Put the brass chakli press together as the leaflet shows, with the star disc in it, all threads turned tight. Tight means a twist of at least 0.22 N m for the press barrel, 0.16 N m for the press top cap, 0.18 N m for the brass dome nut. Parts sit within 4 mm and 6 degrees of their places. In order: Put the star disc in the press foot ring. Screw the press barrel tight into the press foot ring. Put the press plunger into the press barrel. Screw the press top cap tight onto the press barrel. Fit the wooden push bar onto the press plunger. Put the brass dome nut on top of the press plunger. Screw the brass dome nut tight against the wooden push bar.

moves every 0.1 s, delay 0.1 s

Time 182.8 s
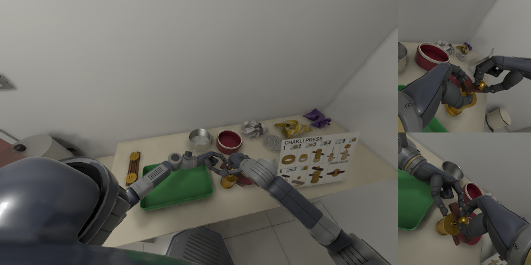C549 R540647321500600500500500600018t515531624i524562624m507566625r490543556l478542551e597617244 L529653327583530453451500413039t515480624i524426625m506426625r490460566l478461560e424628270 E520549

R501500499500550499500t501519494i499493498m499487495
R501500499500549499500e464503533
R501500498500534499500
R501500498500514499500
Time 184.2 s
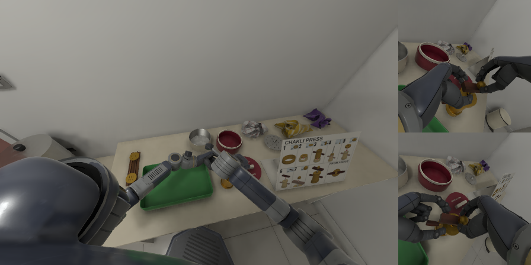C549 R540647321500600500577500564023t516528624i524565625m506568625r490543556l478542551e578622259 L529652327583530453451500413039t515480624i524426625m506426625r490460566l478461560e424628270 E520549

Rt499492500i500508500m500506500r500498503l500499501
Ri500508500r500498506l501498505
Ri500505500r500499504l500498504
Ri500501500r500500502l501498504
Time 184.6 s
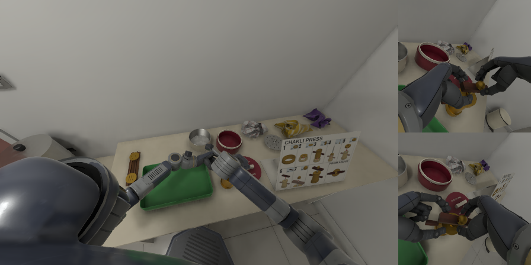C549 R540647321500600500577500564037t515521624i524573625m506573625r490541559l478541553e578622259 L529652327583530453451500413039t515480624i524426625m506426625r490460566l478461560e424628270 E520549

Rr500500502l501498503
R501495499500498500500
R501490499500494500500r500500502l500500502
R501492499500477500500r500500502
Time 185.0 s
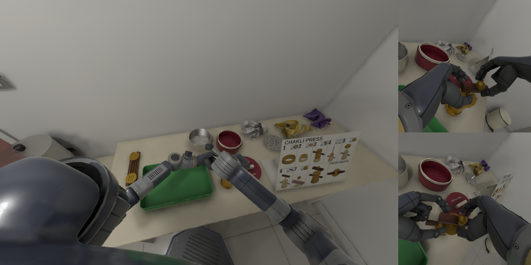C549 R540646321500600500576500565040t515519624i524574625m506574625r490541562l479538557e578622259 L529652327583530453451500413039t515480624i524426625m506426625r490460566l478461560e424628270 E520549

R501497500500457500500e533498473
R501499499500448501500r499500502l500501501e541493467
R501499498500446501500
R500499498501446501500e542480476
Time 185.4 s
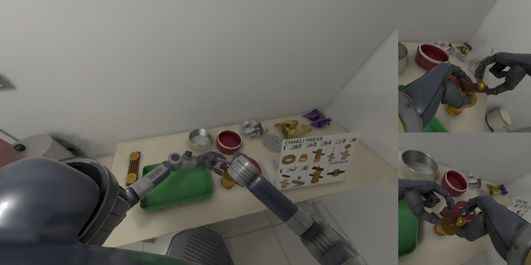C549 R540644321500600499531501595040t515519624i524574625m506574625r490541564l479539559e590620250 L529653327583530453451500413039t515480624i524426625m506426625r490460566l478461560e424628270 E520549

R500500499501446501500r500499501
R501500499500448500500
R501499500500451500500
R500499500500453501500
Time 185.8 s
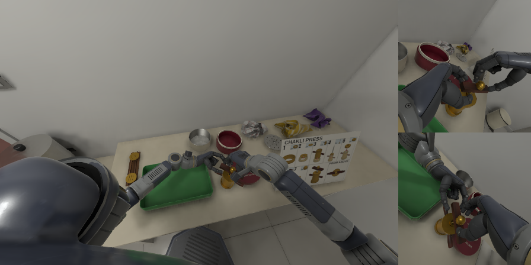C549 R540644321501600500453501588040t515519624i524574625m506574625r490540566l478539559e607609244 L529652327583530453451500413039t515480624i524426625m506426625r490460566l478461560e423628270 E520549

R500499500499453501500
R500498501500452501500
R499498501500449501500
R499499500500447501500
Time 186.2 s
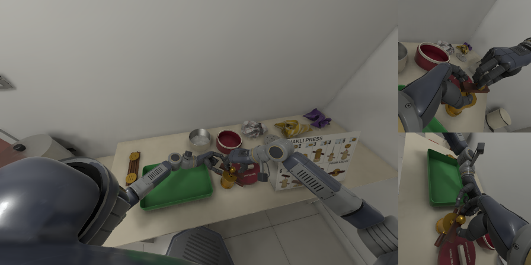C549 R540644321501600500407501536040t515519624i524574625m506574625r490540566l478539559e611598253 L529652327583530453451500413039t515480624i524426625m506426625r490460566l478461560e423628270 E520549

R499499499500446501500
R499499499500445500500e472481546
R499499499500445500500
R500499499500446500500e465478541
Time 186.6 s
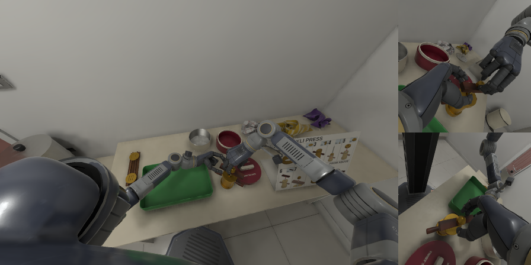C549 R540644321500600500410500457040t515519624i524574625m506574625r490540566l478539559e602591271 L529652327583530453451500413039t515480624i524426625m506426625r490460566l478461560e423628269 E520549

R500500499500446500500
R500499500500455500500
R500499499500476500500
hold
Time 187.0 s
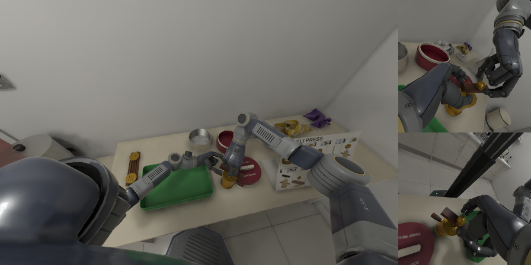C549 R540644321500600499466499406040t515519624i524574625m506574625r490540566l478539559e587584286 L529652327583529453451500413039t515480624i524426625m506426625r490460566l478461560e424628269 E520549

R502500498500499500500
hold
hold
hold
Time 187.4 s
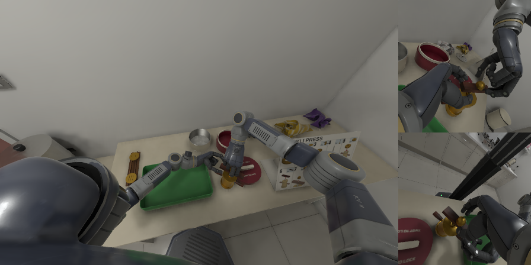C549 R540644321500600499472499404040t515519624i524574625m506574625r490540566l478539559e586583287 L529652327583530453451500413039t515480624i524426625m506426625r490460566l478461560e423628269 E520549

hold
R499500498
hold
hold
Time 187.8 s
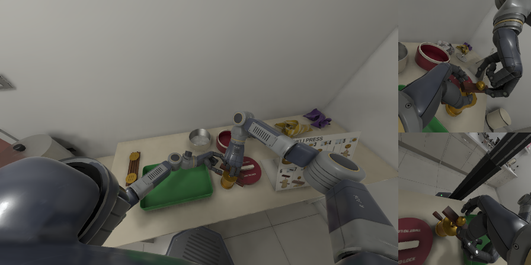C549 R540644321500600499472499404040t515519624i524574625m506574625r490540566l478539559e586583287 L529652327583530453451500413039t515480624i524426625m506426625r490460566l478461560e424628269 E520549

R501505499t500502500i500498500m500497500
R501509499t500510500i500490500m500489500
R500506499t500505499i500498500m500498499
Rt501518496i499492498m500492497r500501498l500500498
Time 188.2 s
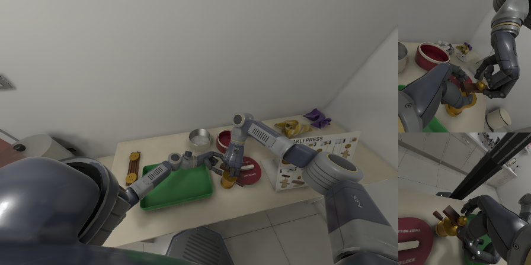C549 R540646321500600499472499404033t515522624i524571625m506570625r490540566l478539559e586585286 L529652327583530453451500413039t515480624i524426625m506426625r490460566l478461560e424628269 E520549

R500500499t500502500i500496500m500496500r500501500l501500500
Rt500495501i500497501m500500501r500500501
Rt501504499i499500500m500498499r500500501
Rt502522493i498493497m500491496r500500497l500500498
